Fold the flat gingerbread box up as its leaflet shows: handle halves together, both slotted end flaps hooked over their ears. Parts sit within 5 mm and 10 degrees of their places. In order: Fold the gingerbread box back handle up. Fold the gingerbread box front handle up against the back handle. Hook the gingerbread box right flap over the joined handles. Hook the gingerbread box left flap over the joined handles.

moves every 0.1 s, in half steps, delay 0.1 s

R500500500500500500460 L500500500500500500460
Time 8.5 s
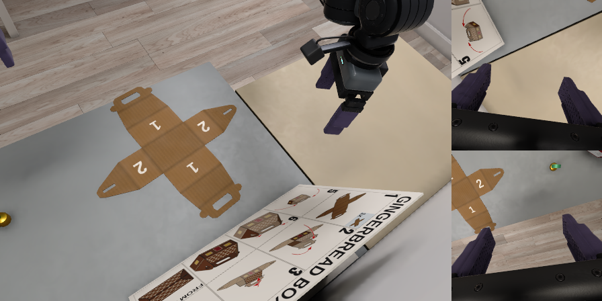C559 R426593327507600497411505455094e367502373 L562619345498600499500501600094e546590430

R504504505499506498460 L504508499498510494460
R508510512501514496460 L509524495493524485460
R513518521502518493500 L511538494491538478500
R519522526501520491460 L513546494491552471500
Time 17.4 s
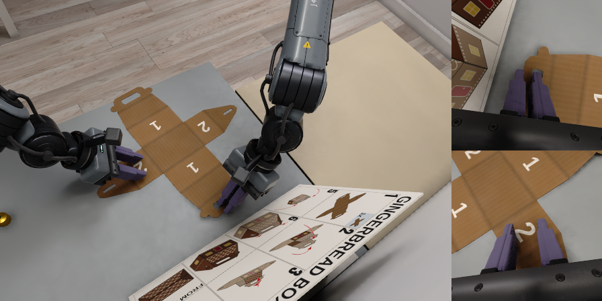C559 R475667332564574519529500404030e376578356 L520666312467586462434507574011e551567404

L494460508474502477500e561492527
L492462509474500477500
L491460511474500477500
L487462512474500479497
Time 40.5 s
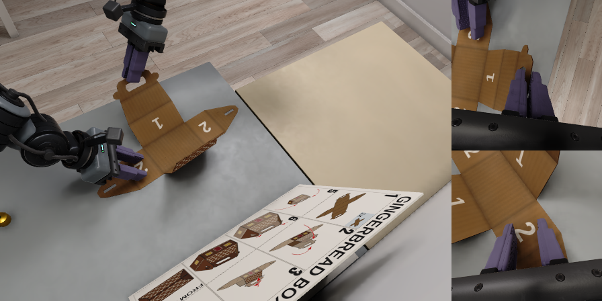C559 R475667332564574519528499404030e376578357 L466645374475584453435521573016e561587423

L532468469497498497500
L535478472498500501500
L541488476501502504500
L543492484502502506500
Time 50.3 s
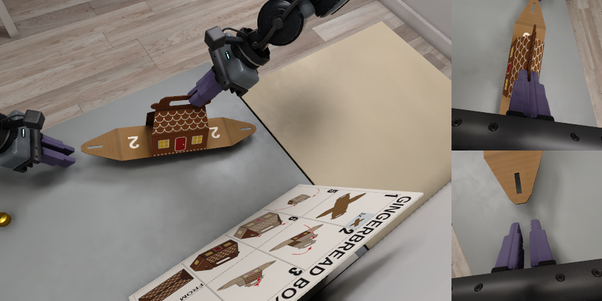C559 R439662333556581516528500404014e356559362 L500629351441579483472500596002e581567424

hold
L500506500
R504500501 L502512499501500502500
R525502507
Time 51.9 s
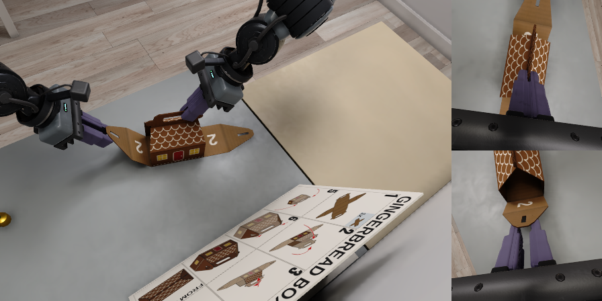C559 R461648339556581516528500404014e361562359 L497640349448584485472500596002e575569419

R537488511 L499512503
R521494508
R507498502
hold
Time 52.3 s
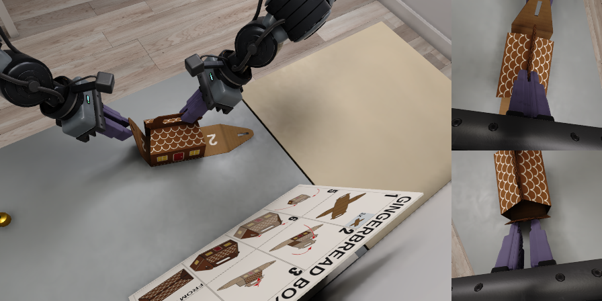C559 R469645341556581516528500404014e364565357 L497642349448584485472500596002e575570419

hold
R510498505 L501498502
R521498508 L499494503
R524498509 L501496502
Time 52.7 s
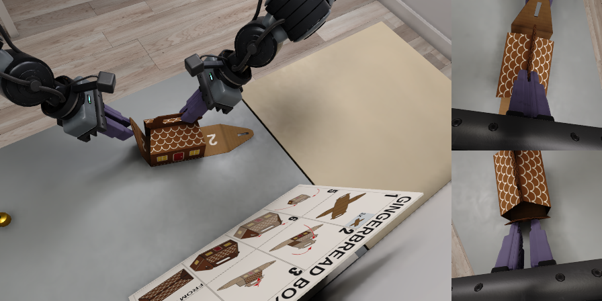C559 R470645342556581516527500404014e365566357 L497641350448584485472500596002e575569419

R521500508
R519502507
R518502505
R516502503
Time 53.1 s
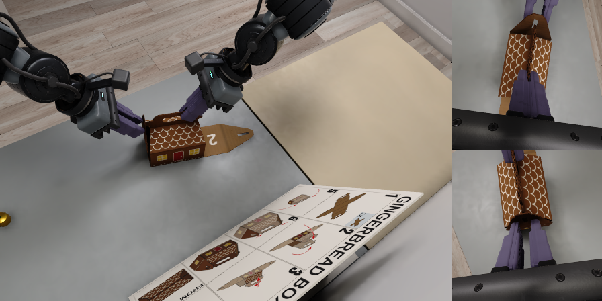C559 R475645344556581516528500404014e369569356 L497641350448584485472500596002e575569419

R512502505
R508500504
hold
hold
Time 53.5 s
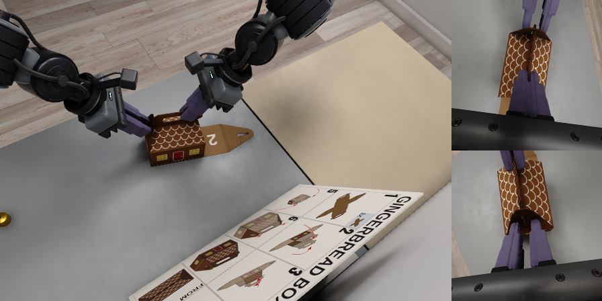C559 R477645344556581516528500404014e370570355 L497641350448584485472500596002e575569419

hold
R497486499 L501502502500500500524
R495470497500500500510
R495458497499500503500
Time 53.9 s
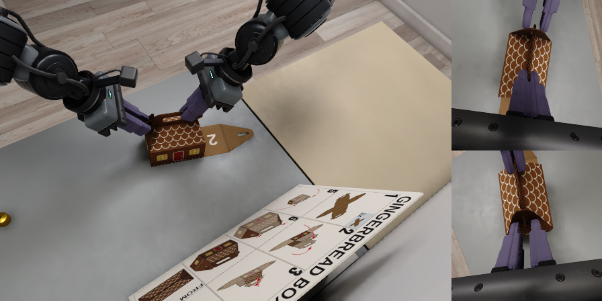C559 R477643344556581516528500404014e369569355 L497641350448584485472500596002e575569419

R501452502499500504500
R512452505499500504500 L500498500
R523462507499500504500 L504494501
R535478510498500507500 L525494507
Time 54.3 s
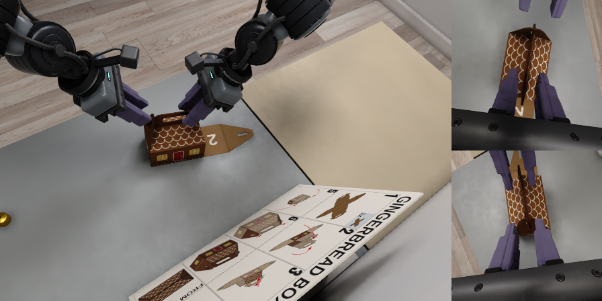C559 R478633344554583515527500404024e369566353 L497641350448584485472500596026e575569420

R542494512498500507500 L549494514
R544512513498500507500 L574494522
R540528513497500509500 L588494526499500503488
R532536509 L595496528498500507500
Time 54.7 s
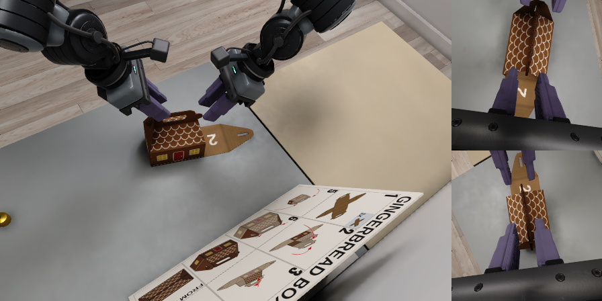C559 R488634347548586514527500404024e382571349 L512639354448584484472501596026e585567428

R523536507 L593498527498502507500
R513528506 L574498522500502506500
R507518502 L555498516499500504500
L532500509
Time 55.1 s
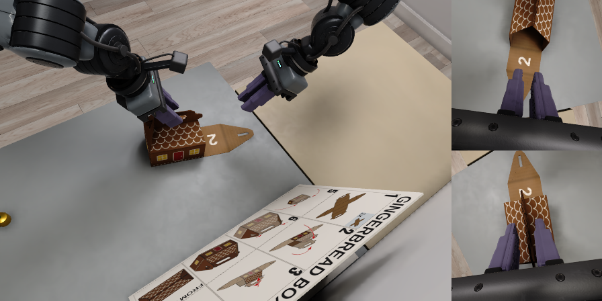C559 R492640348548587513527500404024e385575349 L528639359444581484473500596014e591565436

hold
hold
R499500498500500500476
R500500500
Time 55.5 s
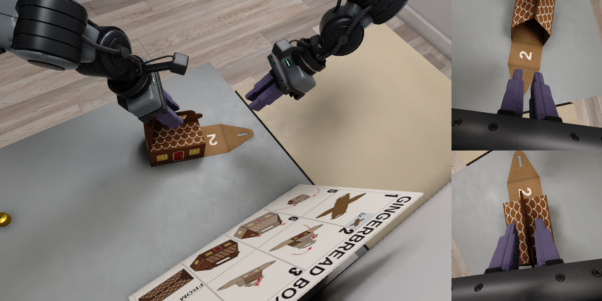C559 R492640348548587513527500404024e386575349 L531639359444581484473500596014e593564439

hold
hold
hold
hold
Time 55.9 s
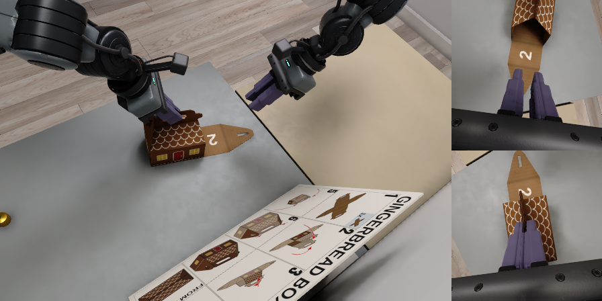C559 R492640348548587513527500404003e386575349 L531639360444581484473500596014e593564439

L503500501
R493498498503500495500 L518504505
R486496496505500488500 L535510510
R480494496505500482500 L545526515
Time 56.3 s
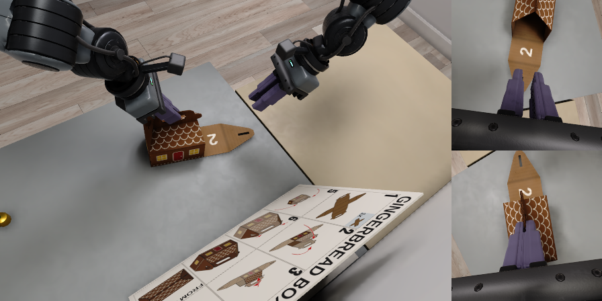C559 R491640348552584515527500404002e382574350 L535640360444581484473501596014e594564440

R477494495506500479500 L549542516
R475494493507500477500 L537556511
R475494493508500479500 L521566506
R482496497505500488500 L509570503
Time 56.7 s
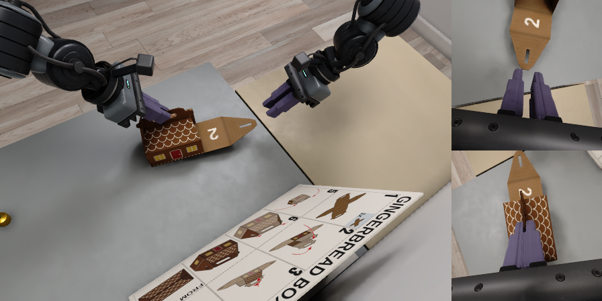C559 R486638346564574518527500404002e373572354 L543650363444581484473500596014e594566443

L505566503
R502500499 L504540501
hold
hold
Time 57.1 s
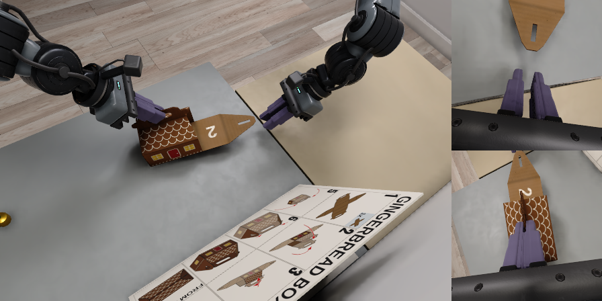C559 R485637346566572519527500404002e369570356 L543661363443581484473500596014e591571441

hold
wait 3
L499498498
hold
hold
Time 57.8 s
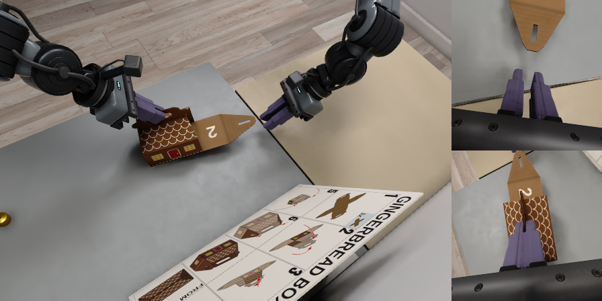C559 R485637346567572519527500404002e369570356 L543660363444581484473500596014e591570441

hold
L477508493
L454510487
R504502501497500505500 L458490488
R511504503497500509500 L479466494
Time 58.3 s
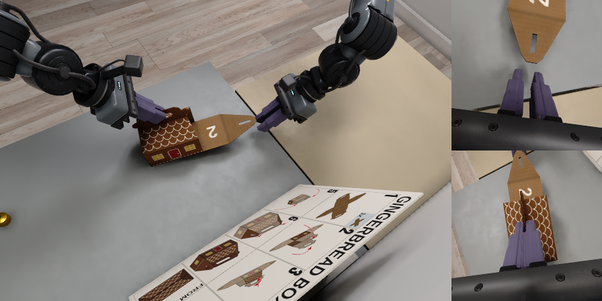C559 R485637346567572519527500404002e369570356 L538662362444581484473500596014e589572439

R519506507496500514500 L490462495
R521506506495500516500 L481468493
R519508507495500518500 L470472493
R519510507495500518500 L465474490
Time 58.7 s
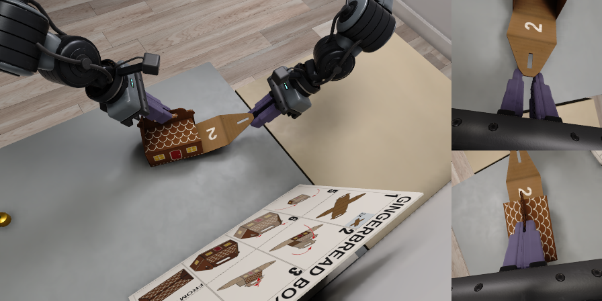C559 R488638347559579516527500404002e376573353 L534654360444581483472501596014e590570438

R518510505496500514500 L461476489
R514508504497500511500 L456476487
R507506502497500505500 L451478486
L451480486
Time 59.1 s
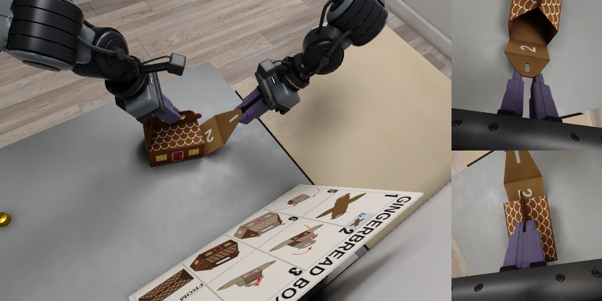C559 R492640348548587514527500404002e386575349 L525649358444581484473500596014e588569435

R498504501500500500500 L452484488
L458490488
L465494490
L473496494
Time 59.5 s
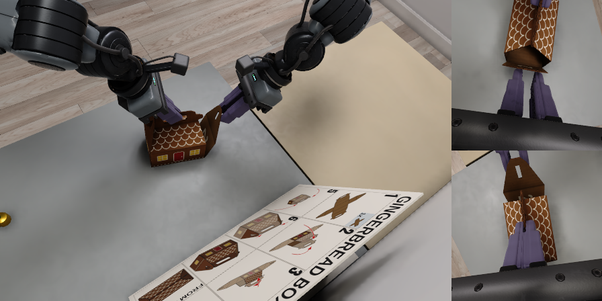C559 R492640348548587513527500404002e386575349 L515645355444581484473501596014e585570431

L477498495
L477500495
L480502496
L482502495
